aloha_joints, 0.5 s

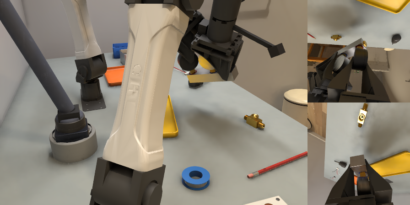R joints 44 25 73 63 75 -86, 390 21 129, 5 40 -92, -73 -61 -30, 32. L joints 50 -11 113 45 121 32, 314 98 157, 69 -4 -72, 13 99 7, 27. Camera 39 -570 351, 23 88 -41, 96 -27 -4
[0.880, -0.193, 1.971, 0.784, 2.104, 0.553, 0.36, 0.771, 0.439, 1.281, 1.096, 1.317, -1.493, 0.42]

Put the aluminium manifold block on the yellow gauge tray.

[0.815, -0.211, 1.959, 0.786, 1.707, -0.473, 0.22, 0.764, 0.439, 1.281, 1.091, 1.287, -1.504, 0.29]
